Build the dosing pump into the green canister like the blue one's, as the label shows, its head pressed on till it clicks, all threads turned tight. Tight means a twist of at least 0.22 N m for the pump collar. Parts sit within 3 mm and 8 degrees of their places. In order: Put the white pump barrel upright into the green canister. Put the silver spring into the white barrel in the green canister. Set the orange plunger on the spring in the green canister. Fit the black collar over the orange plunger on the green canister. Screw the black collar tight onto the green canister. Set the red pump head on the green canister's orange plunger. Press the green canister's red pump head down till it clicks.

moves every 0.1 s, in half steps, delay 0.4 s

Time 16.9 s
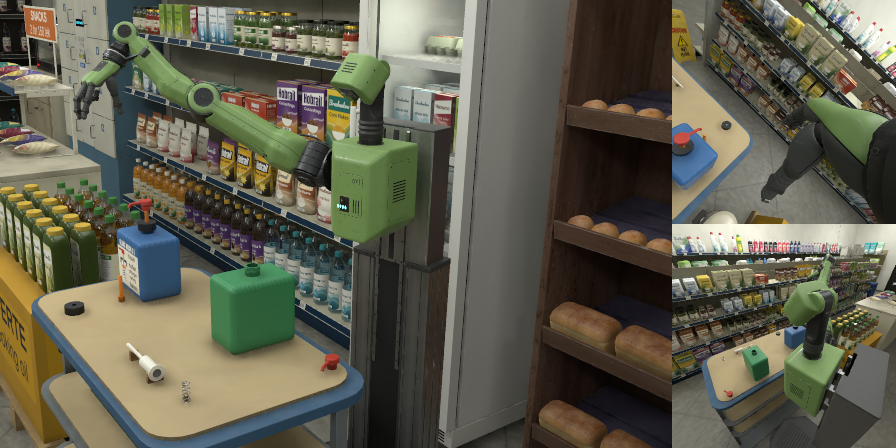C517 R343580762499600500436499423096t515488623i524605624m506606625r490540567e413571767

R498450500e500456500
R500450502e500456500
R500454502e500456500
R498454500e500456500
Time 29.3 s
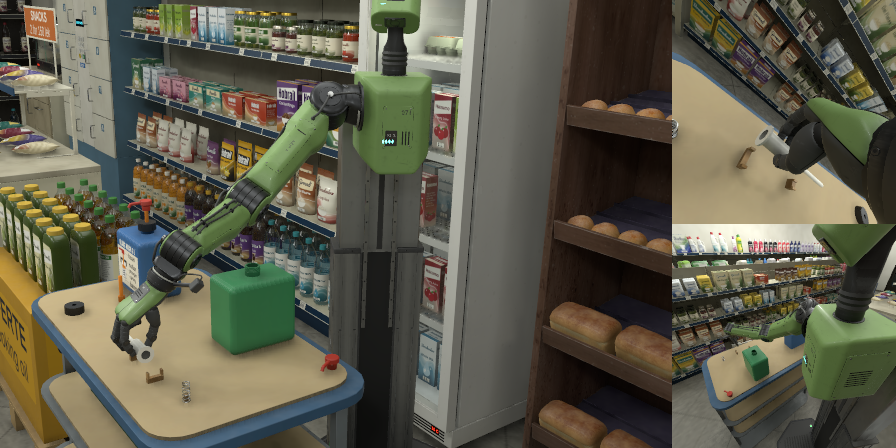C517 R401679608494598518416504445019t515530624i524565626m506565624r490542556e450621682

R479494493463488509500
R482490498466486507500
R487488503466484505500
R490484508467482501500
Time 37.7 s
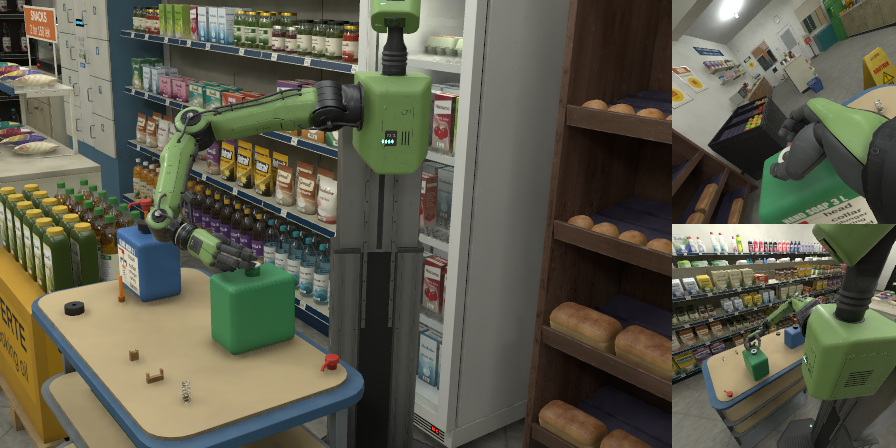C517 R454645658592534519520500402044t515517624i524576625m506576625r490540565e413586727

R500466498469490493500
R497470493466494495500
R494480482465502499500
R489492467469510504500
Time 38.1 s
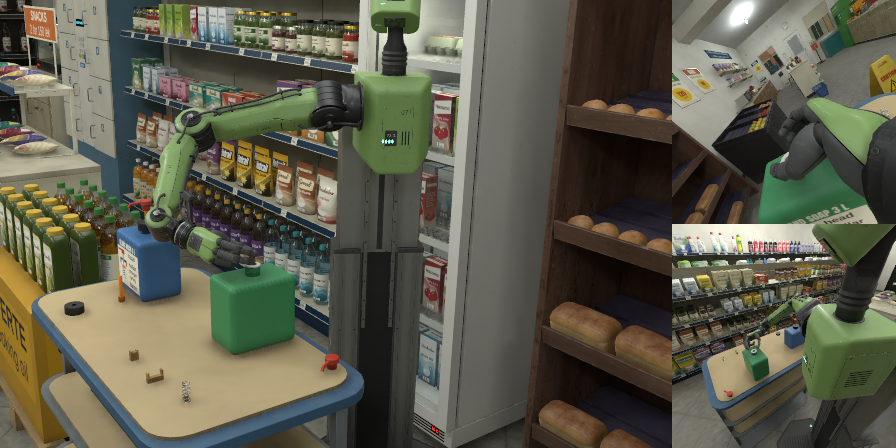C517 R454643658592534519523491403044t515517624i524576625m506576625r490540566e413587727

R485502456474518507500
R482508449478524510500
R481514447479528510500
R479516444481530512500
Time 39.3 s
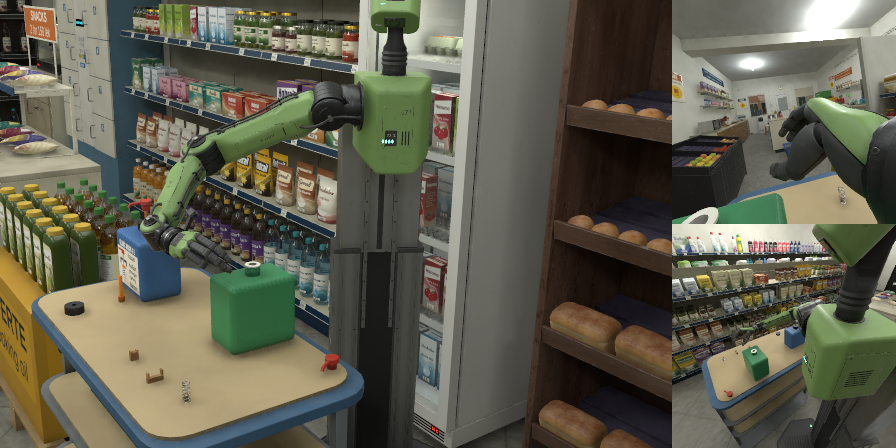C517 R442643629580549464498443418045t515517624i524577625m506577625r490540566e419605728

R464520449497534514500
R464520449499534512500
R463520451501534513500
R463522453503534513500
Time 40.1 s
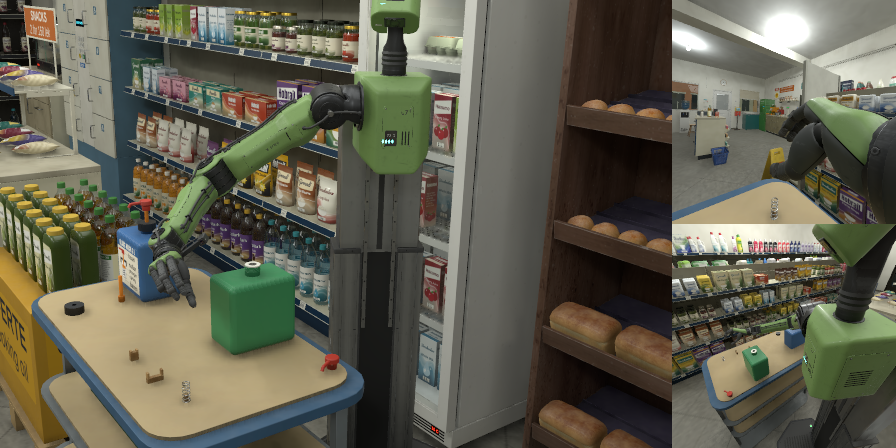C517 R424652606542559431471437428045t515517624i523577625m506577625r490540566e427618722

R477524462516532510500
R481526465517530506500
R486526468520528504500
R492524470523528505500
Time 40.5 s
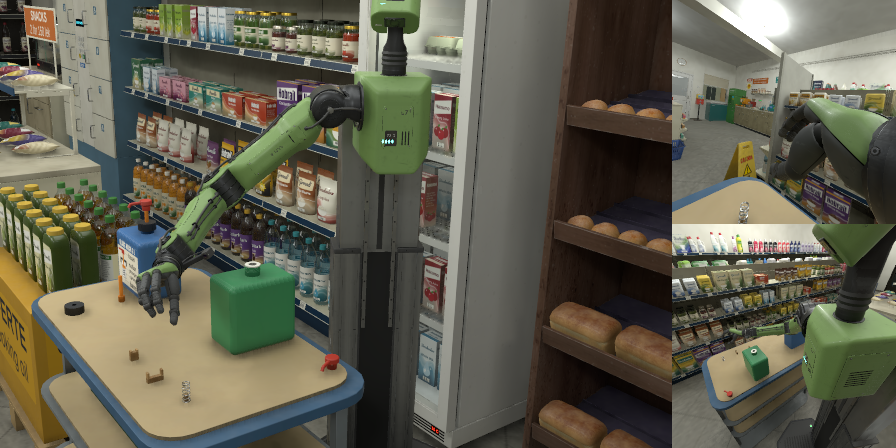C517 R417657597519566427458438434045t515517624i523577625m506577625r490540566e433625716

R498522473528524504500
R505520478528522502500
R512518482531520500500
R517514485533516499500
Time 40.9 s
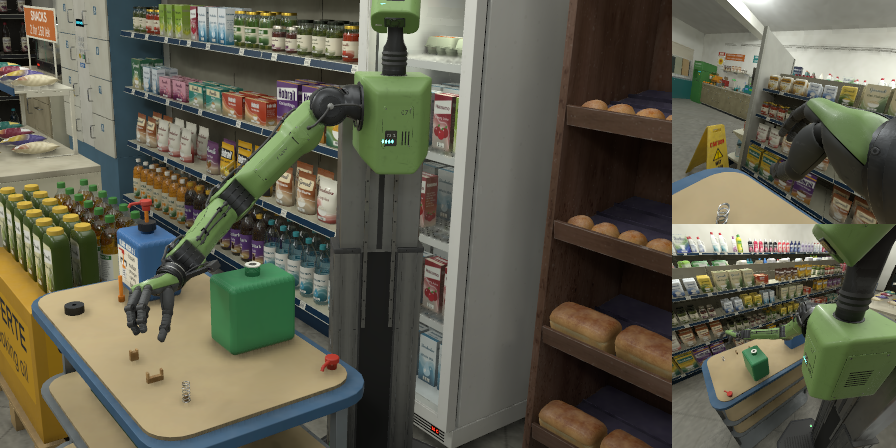C517 R412663590500576435446446436045t515517624i523577625m506577625r490540566e441629707

R524512491533514497500
R530510494534512495500
R536508495534508495500
R541508499534504493500
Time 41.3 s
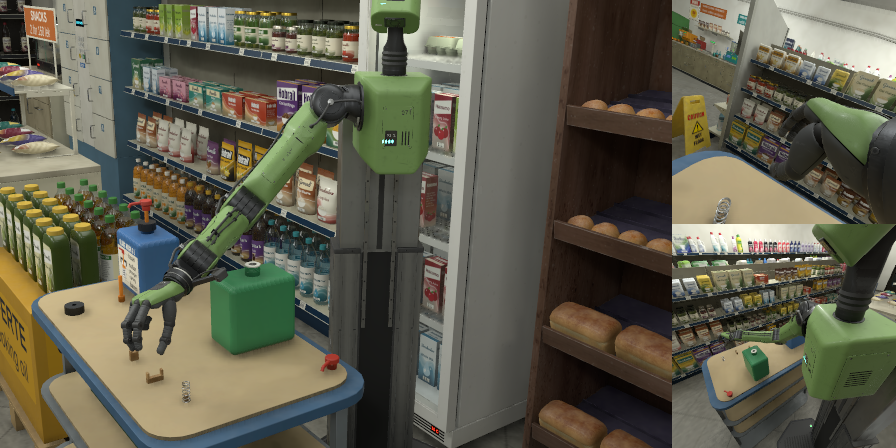C517 R414668586491588454436460435045t515517624i523577625m506577625r490540566e448630696

R543508501533502491500
R540508502528502492500
R533514501522500492500
R522524501514500493500
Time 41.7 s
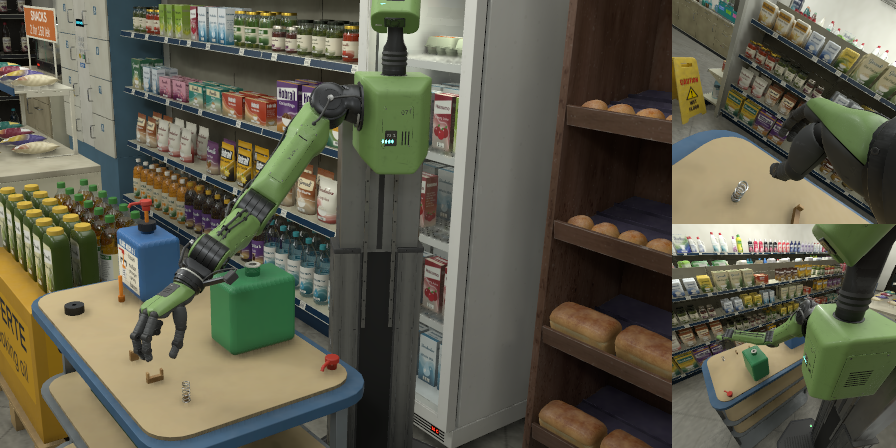C517 R419671585492597475430477432045t515517624i523577625m506577625r490540566e454629688

R514522501507500495500
R506510501
hold
R500500500500500500500
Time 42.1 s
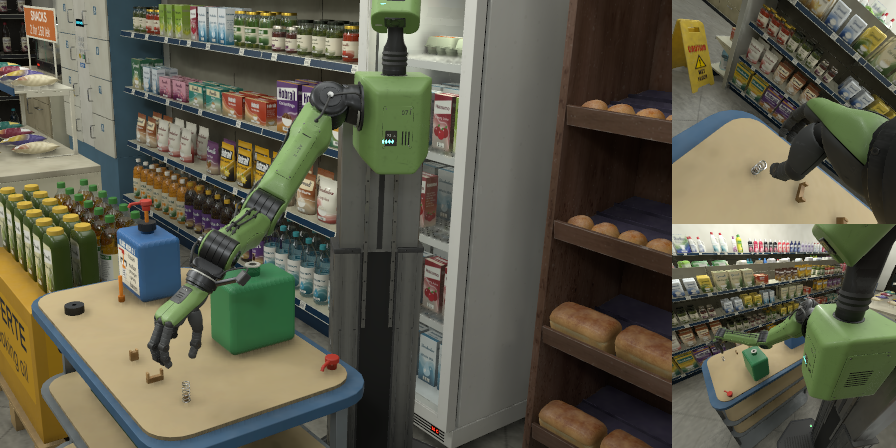C517 R429674587499600498429497430045t515517624i524577625m506577625r490540566e461625678

hold
hold
R500520500500498500500t500505500i500496500m500495500
R502540500502494500500
R502548502502494500500t500505500i500496500m500495500
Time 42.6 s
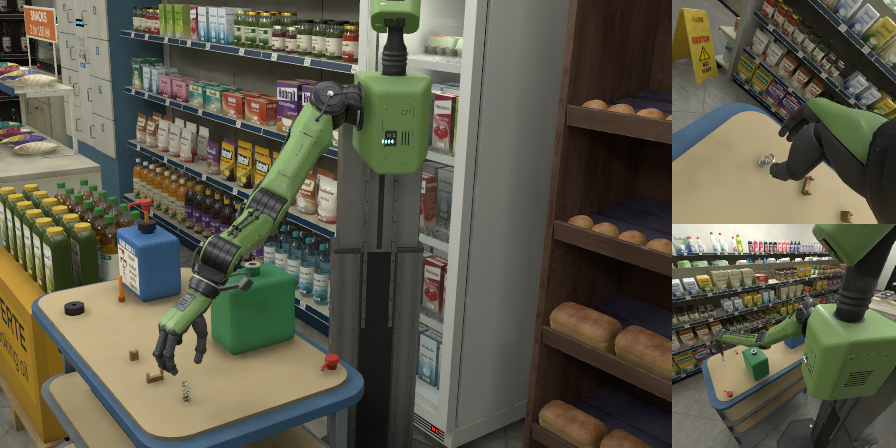C517 R430676587500600500429500430045t515517624i524577625m506577625r490540566e461625677

R500542500500494500500t500501500i500500501m500499500
R500534502t501505499i500498500m500497499r500500499
R500524502498498500500t500501500i500499500m500499500r500500501
Rt500506499i500496499m500496499r500500499
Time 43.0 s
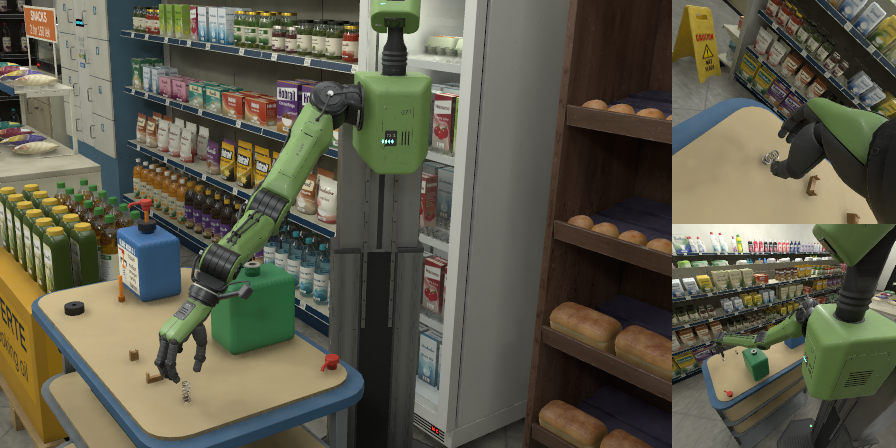C517 R430683587500600501431501427036t515521624i523573625m506572625r490540566e463625677

R500502500500498500500t500501500i500499500m501500500r500500501
Rt500506499i500496499m500497499r500501499
R502500500t500497501i500500501m500501501r500500501
Rt500501501i500497501m500497501
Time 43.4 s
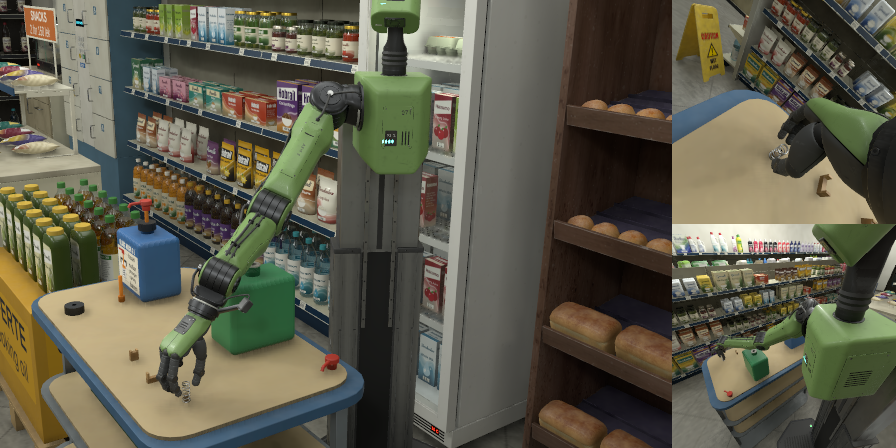C517 R430689587500600500433500426032t515524624i523571625m506570625r490540566e464625676

Rt500501501i500497501m500497501
Rt500504500i500494500m500495500
Rt500505500i500493500m500494500
Rt500505500i500493500m500495500
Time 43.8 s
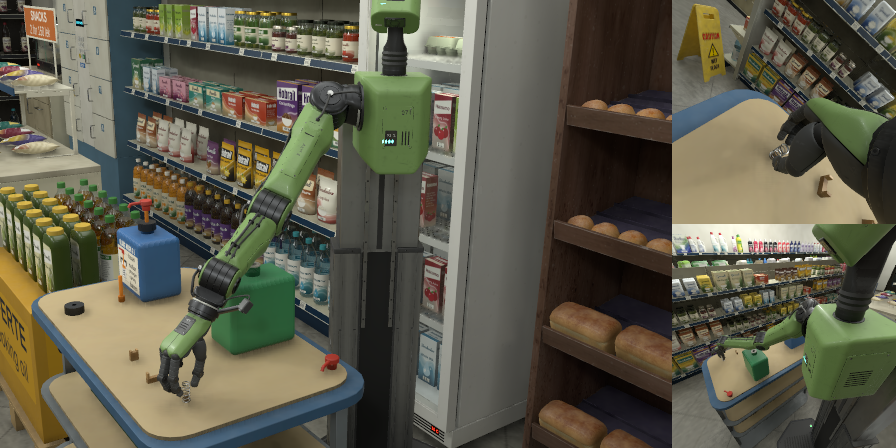C517 R430689587500600500433500426029t515525624i524569626m506569625r490540566e464625676

Ri500493500m500495500
Rt500504500i500493499m500494500
Rt500505500i500493499m500495500
Rt499500500m500499500
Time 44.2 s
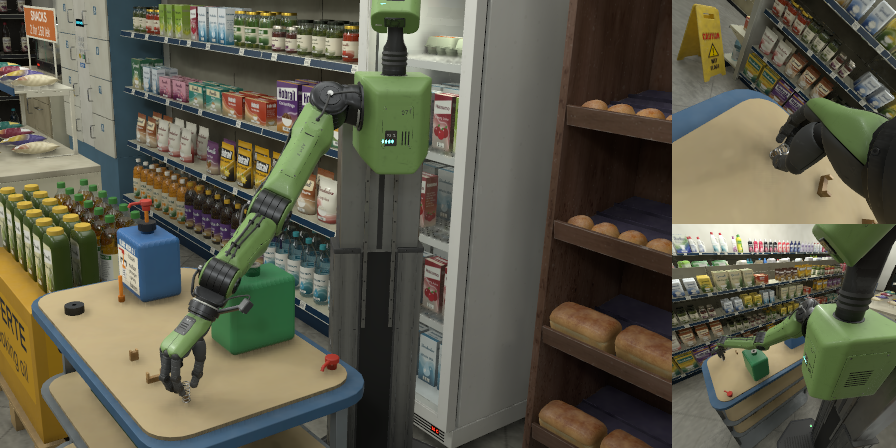C517 R430689587500600500433500426016t515531624i524562626m506562626r490540566e464625676

Rt500505498i499498499m500498498r500500499
Rt501509497i499498499m500496498r500500497
Rm500496498
R500498500t501509498i499496499r500500497
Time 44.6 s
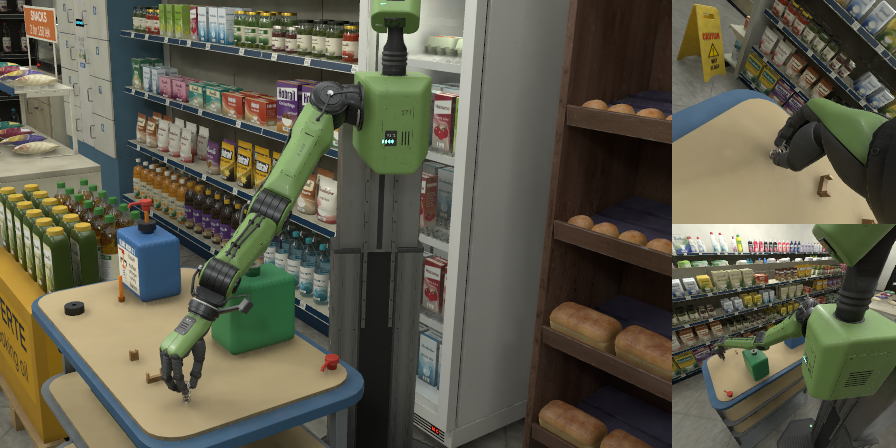C517 R430689587500600500433500426010t515532625i524555626m506559626r490540566e464625676

R500490500500502500500m500495498r500500497
R498478498
R498464498500504500500r500500497
R500454500500506500500
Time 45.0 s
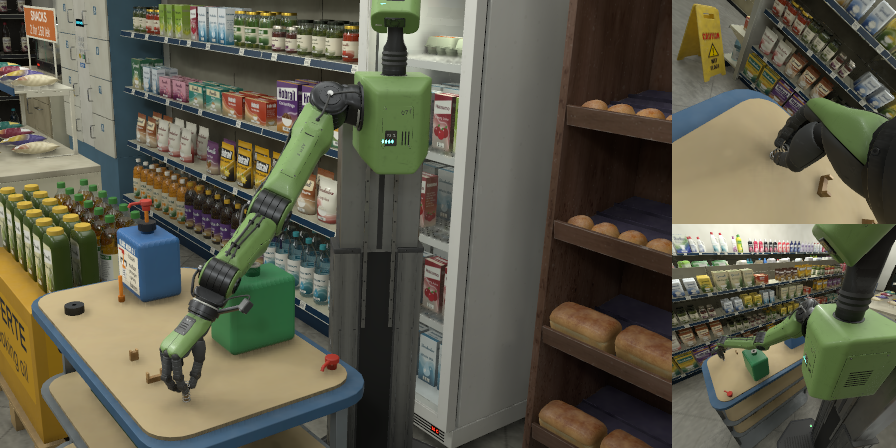C517 R430689587500600500433500426009t515534624i524556626m506559626r490540563e464625676

R502454502500506500500r500501497
R502460502500506500500
R500476500
Rm499495498r500501499
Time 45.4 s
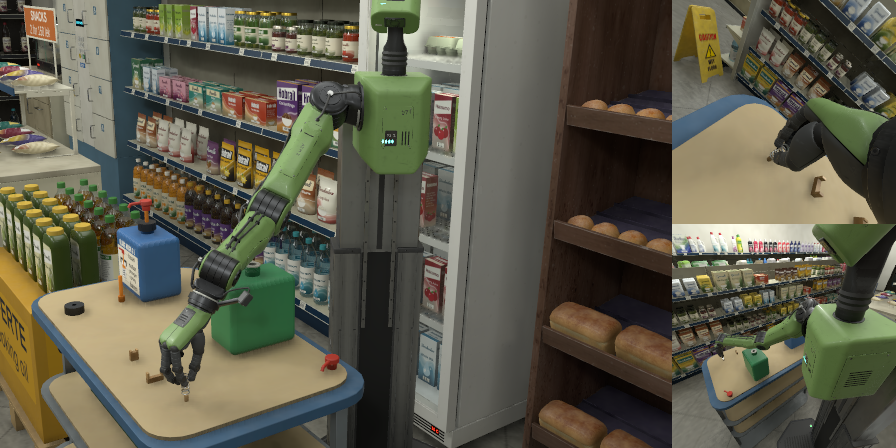C517 R430682587500600500431500428008t515534624i523555626m507559626r490540560e462625677

hold
R502500500
Rr500501499
hold
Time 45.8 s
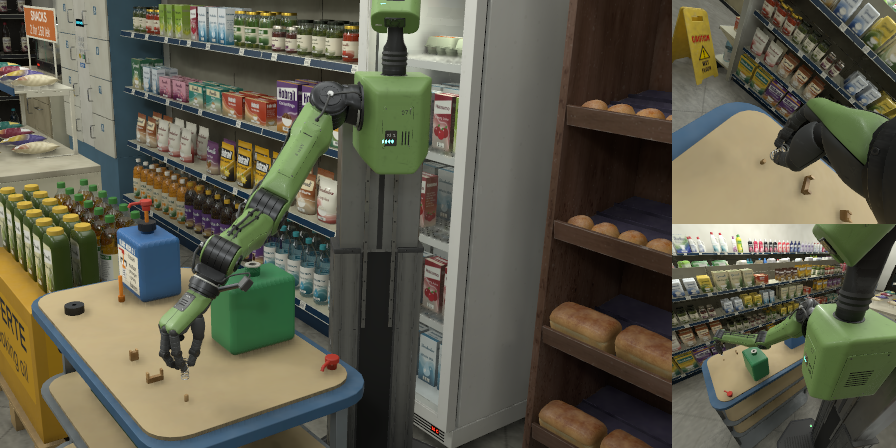C517 R430676587500600500429500430008t515534624i523555626m507559626r490541558e461625677

R502496498
R515480499504498499500
R531460498509496498500
R547442500511494498500
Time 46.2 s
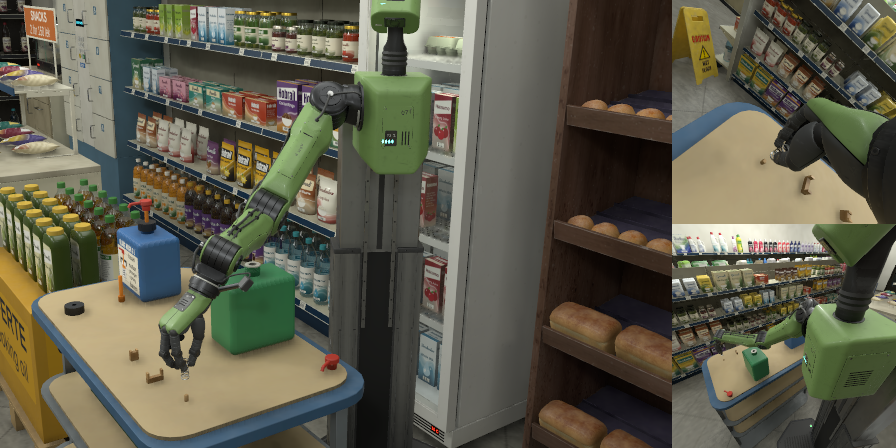C517 R430676587500600500429500430008t515534624i523555626m506559626r490542557e461625678

R559430502511494496500
R566428506509492496500
R572432509507490495500
R575440514507490495500
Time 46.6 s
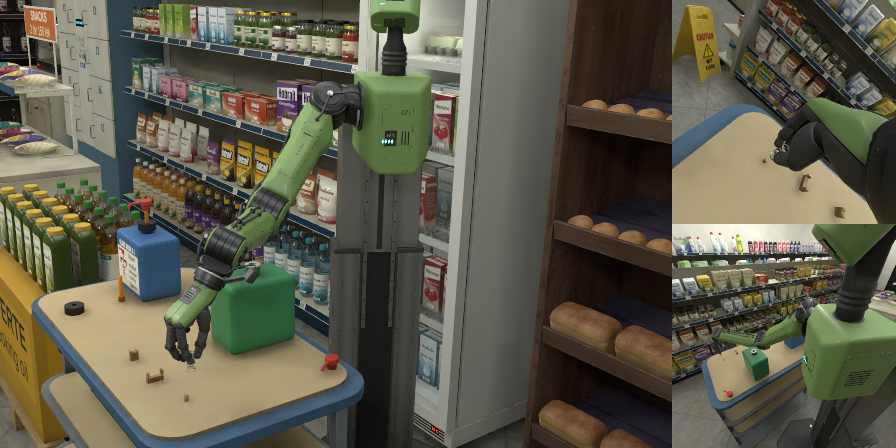C517 R436669587501600505431504428008t515534624i523555626m506559626r490543556e463625676

R577444521505490495500
R582450528501488496500
R580456535499488496500
R579464543497488495500
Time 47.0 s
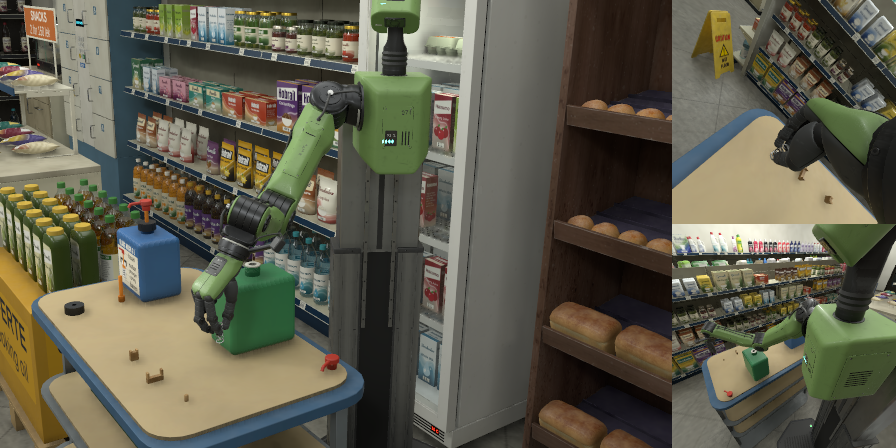C517 R451654589503599511436510424008t515534624i523555626m506559626r490543556e467625674

R577470553493486496500
R573478562491486496500
R567484569491488496500
R555490569491490496500
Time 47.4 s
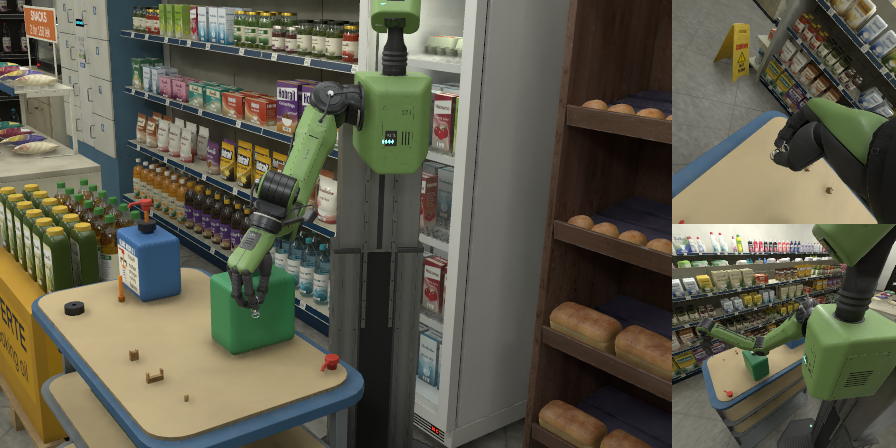C517 R468644597505599510443511418008t515534624i523555626m506559626r490543556e473630676

R542496562491492496500
R530498549492494498500
R521498537496496499500
R512500521
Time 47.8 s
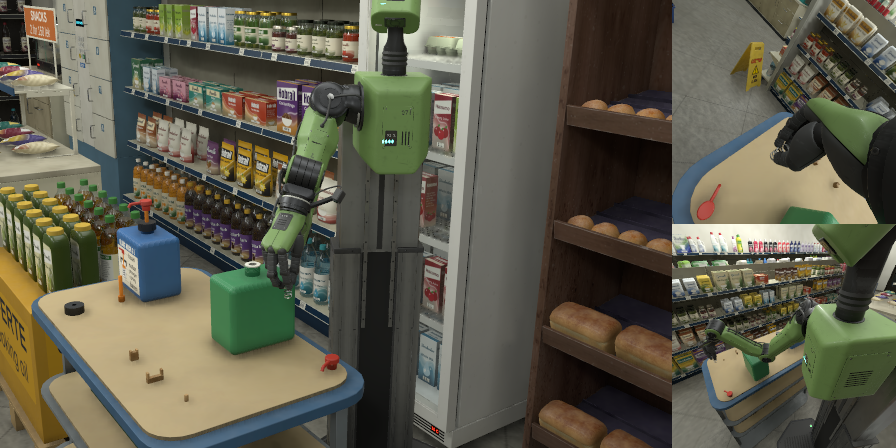C517 R482640611507600503451505413008t515534624i523555626m506559626r490543556e476639686

R505502505500498500500
hold
hold
hold
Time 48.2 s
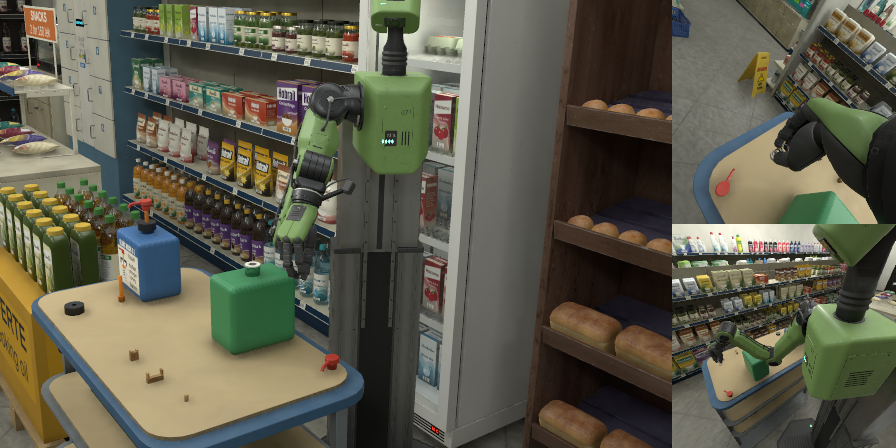C517 R486639620508600499454502411008t515534624i523555626m506559626r490543556e477643692

hold
Rt499508498i500497499 B500500503
B500500514
B500500529
B500500543
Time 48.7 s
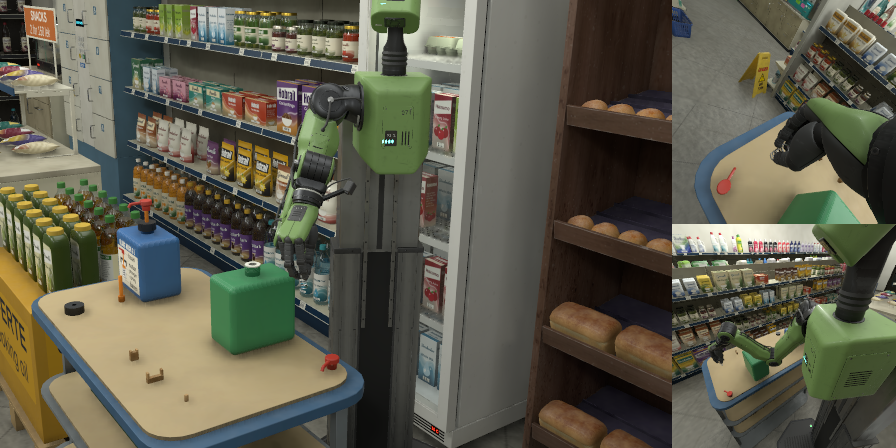C517 R486640619508600499455502411008t515534624i523555626m506559626r490543556e477643692

R504500499 B500500555
B500500564
B500500570
R502500500500500500500 B500500572
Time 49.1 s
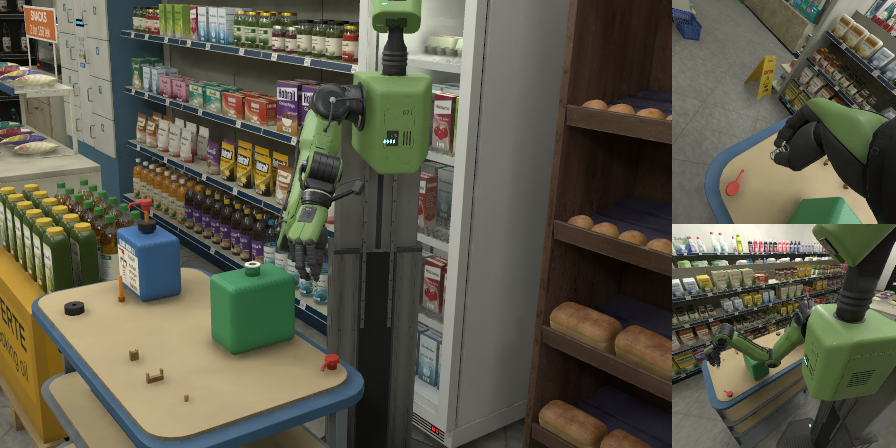C517 R497640616508600499462502408008t515534625i524555626m506559626r490543556e482643687

B500500572
B500500568
R500498500 B500500562
Rt501508498 B500500552
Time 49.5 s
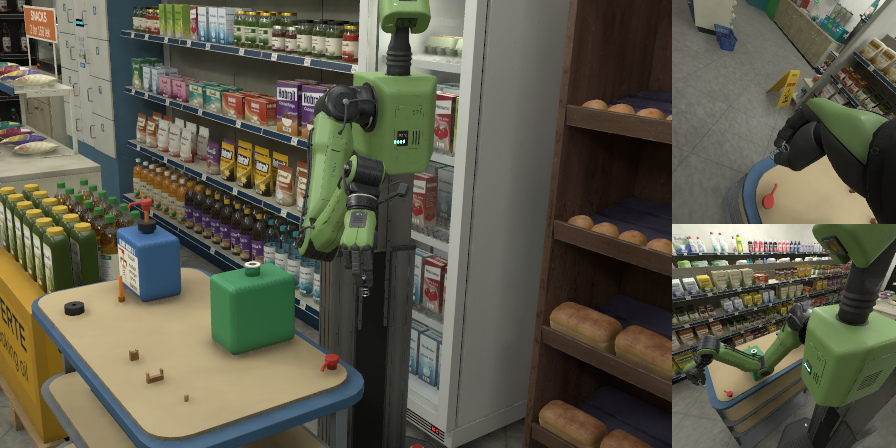C517 R527640611508600501482502402008t515534625i524555626m506559626r490543556e498643678

B500500540
R498500502 B500500526
B499500511
R496500501 B495500501
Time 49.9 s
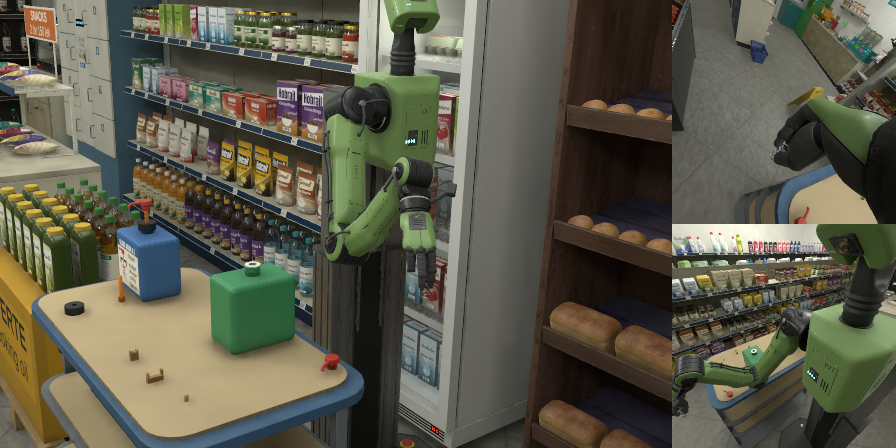C517 R554639611508600503500502400008t515534625i524555626m506559626r490543556e513643672

B485500498
B473500499
B461500500
B452500500
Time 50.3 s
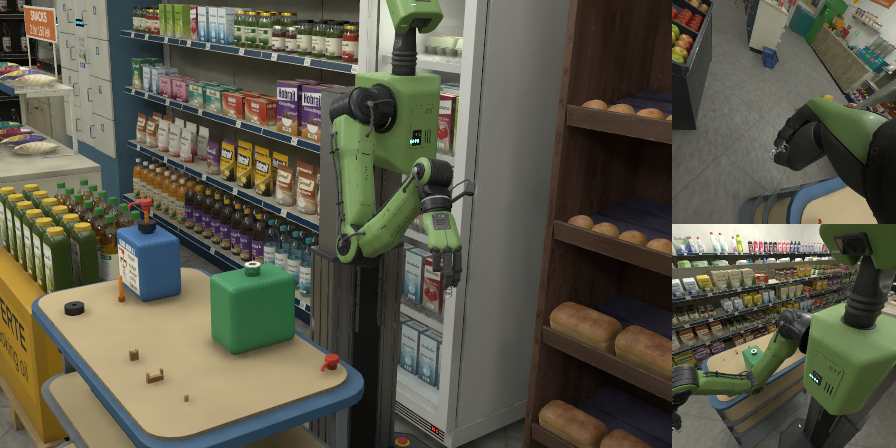C517 R560640613507600503505502400008t515534625i524555626m506559626r490543556e516643671

B444500500
R500498502 B439500501
B436500501
B436500500
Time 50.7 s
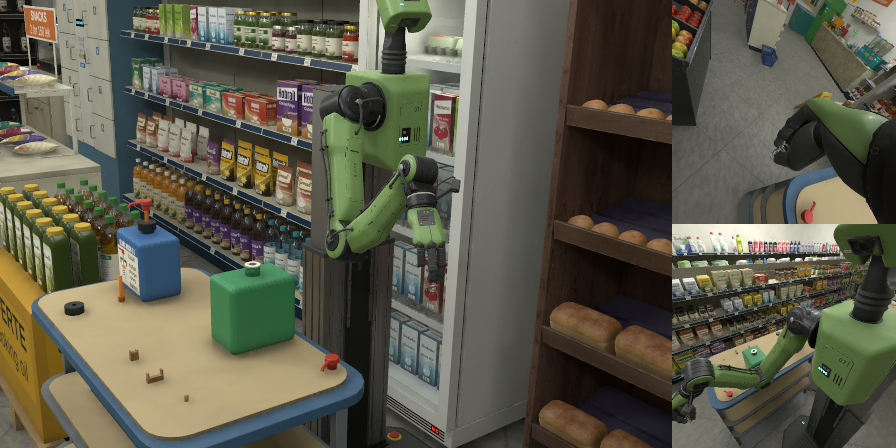C517 R551640625507600503505502400008t515534625i524555626m506559626r490543556e507643684

B437500500
B440500500
B445500500
B454500500
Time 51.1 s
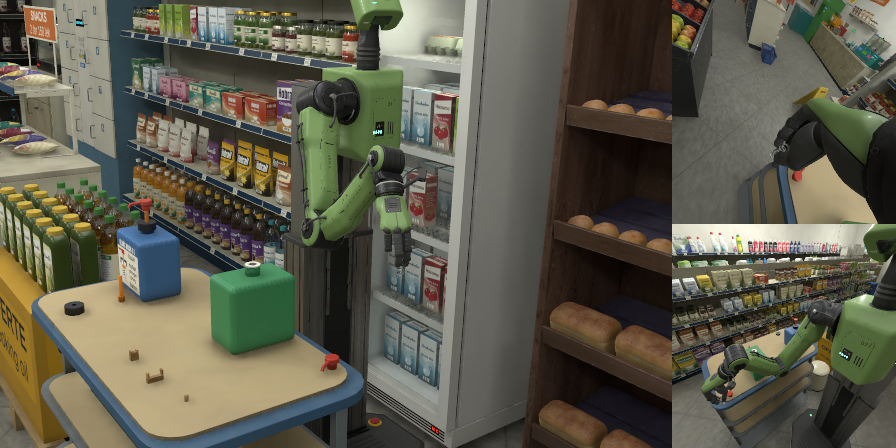C517 R534639648507600503505502400008t515534625i524555626m506559626r490543556e491643706

B463500500
B474500500
B485500500
B496500497
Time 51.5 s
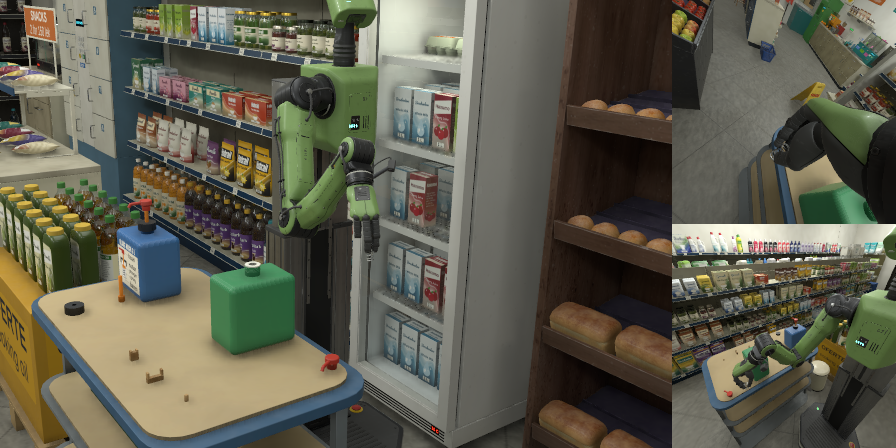C517 R520639668508600502505502400008t515534625i524555626m506559626r490543556e477643725

B500500485
B501500468
R496500499500502500500 B500500451
B500500440
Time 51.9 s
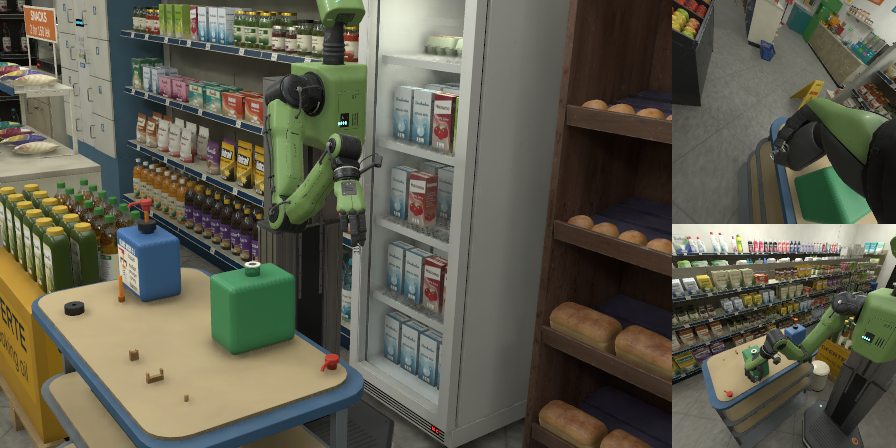C517 R515639674508600502505502400008t515534625i524555626m506559626r490543556e472643732

B500500434
B500500434
B500500439
B500500450
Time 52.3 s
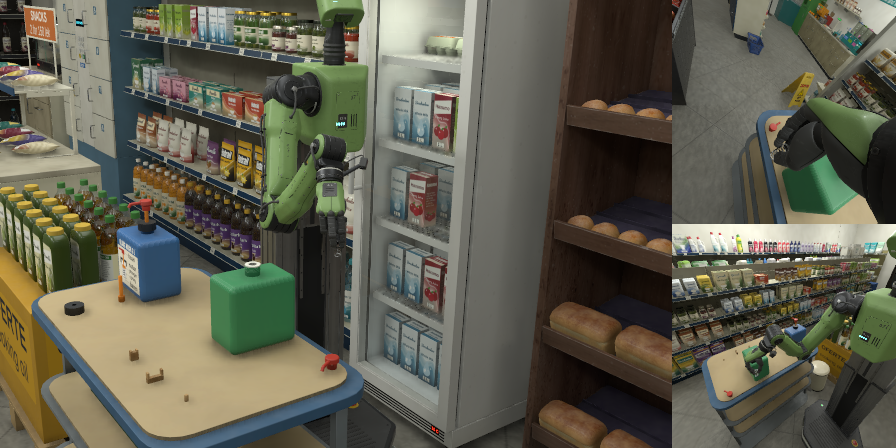C517 R500640671507600502493502400008t515534625i524555626m506559626r490543556e465643733

B500500464
B500500482
R502500498
R504500499
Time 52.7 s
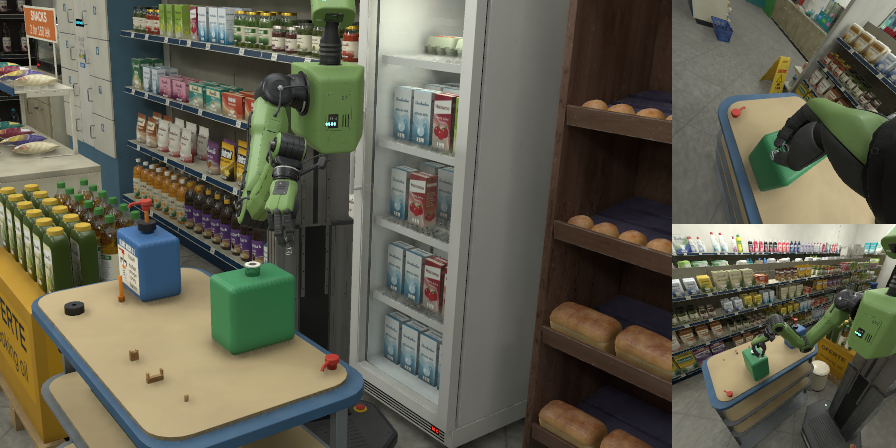C517 R470640673508600500473502404008t515534625i524555626m506559626r490543556e447643742

hold
hold
hold
R491492486498502502500
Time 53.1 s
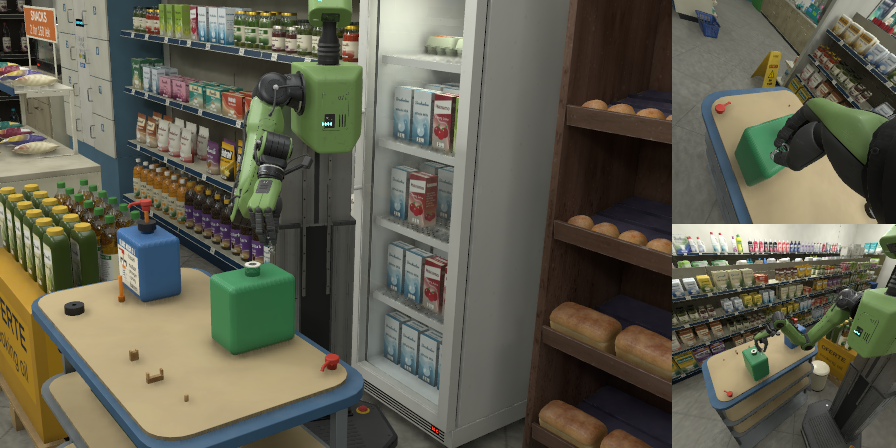C517 R466640673508600500470502405008t515534625i524555626m506559626r490543556e445643743

R481486465497506503500
R470482449497508503500t502508497
R463480443497510505500
R464482449497510503500
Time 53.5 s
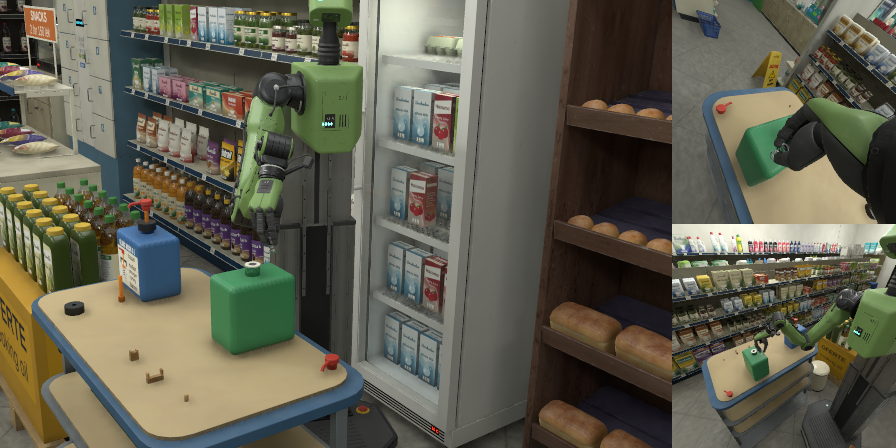C517 R466639673508600500470502405008t515534625i524555626m506559626r490543556e445643743

R472488459497508503500
R483506476502504502500
R492520488506502501500
R497518497t499508498m500494497
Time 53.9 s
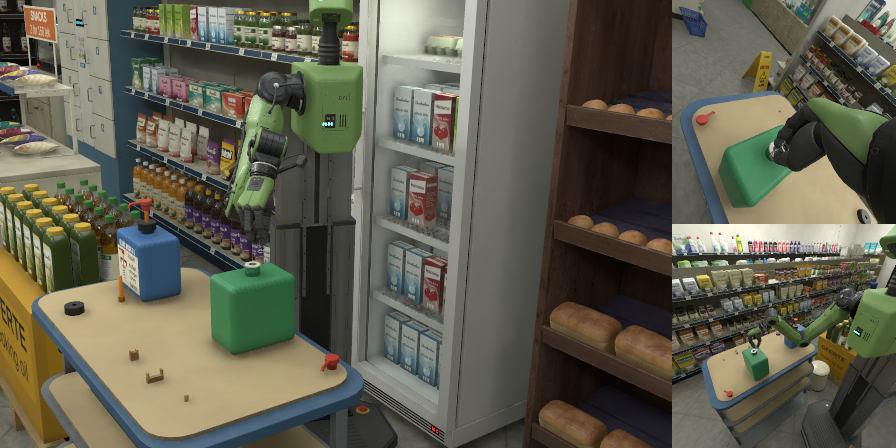C517 R458635661505600497463499407008t516534624i524555626m506559626r490543556e441636735

hold
hold
R500498500
R500500500498500500500
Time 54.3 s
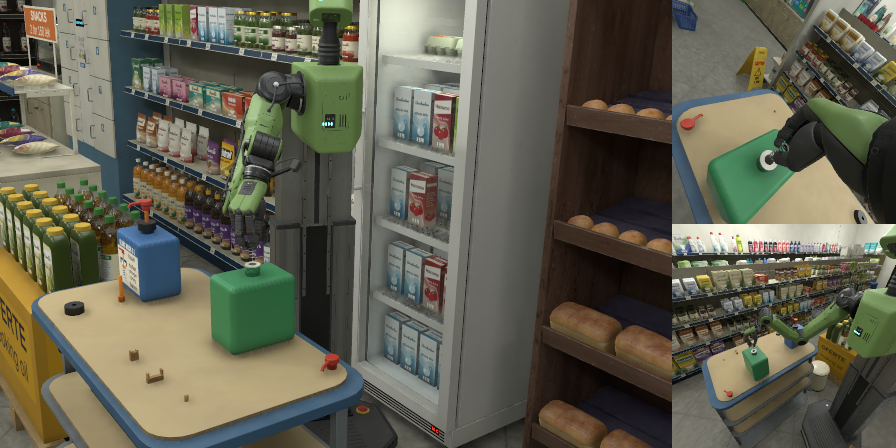C517 R456637657504600500461501408008t516534624i524555626m506559625r490543556e441635734

R502502502492500498500
R501506506484500499500
R500506510480498498500
R499504512480498498500
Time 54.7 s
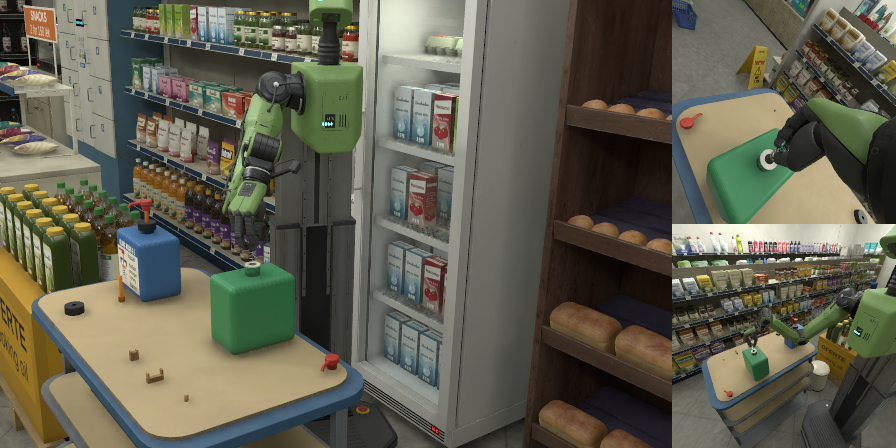C517 R456637657504600499461501408008t516534624i524555626m506558625r490543556e441635734

R500506510480496498500
R501508506482494498500
R501508506482494498500
R502506509482494498500
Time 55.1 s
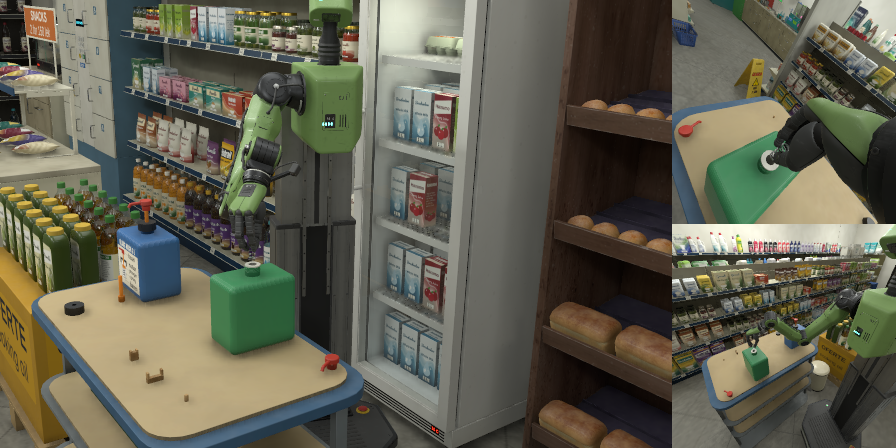C517 R456638659505599486462489408008t516534624i524555626m506558625r490543556e437639741

R501506506
R499506504496498499500
hold
R502504502
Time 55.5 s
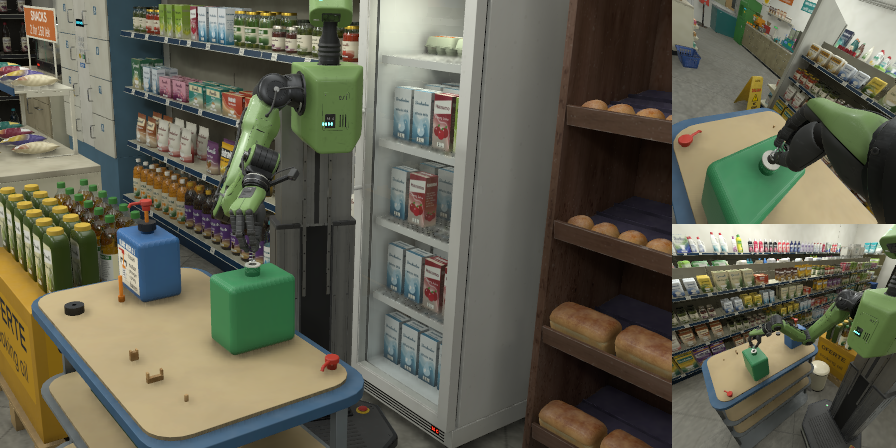C517 R456640660507596472466477409008t516534624i524555626m506558625r490543556e431643749

R502504502502500500500i499496498m500495498
R500506502506500501500
R501504494516504501500
R503504486528508502500
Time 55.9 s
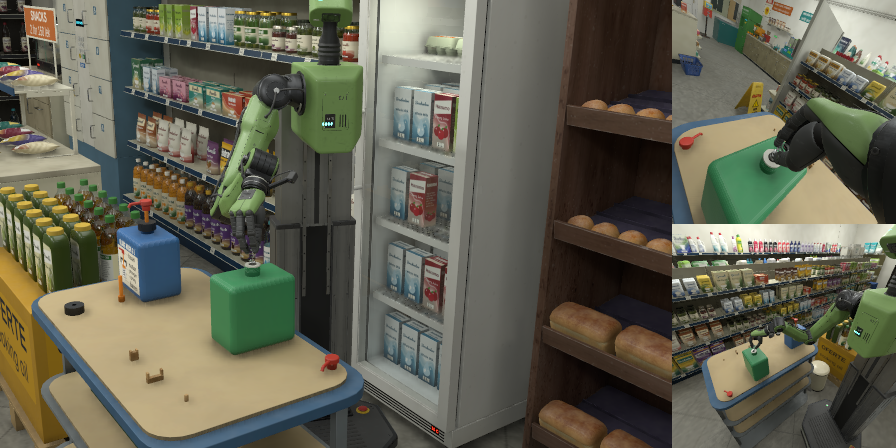C517 R456641660508595471466475409008t516534624i524555626m506558625r490543556e430643751

R504506480534506503500
R504508482534502505500
R500506490522500503500
R498506498
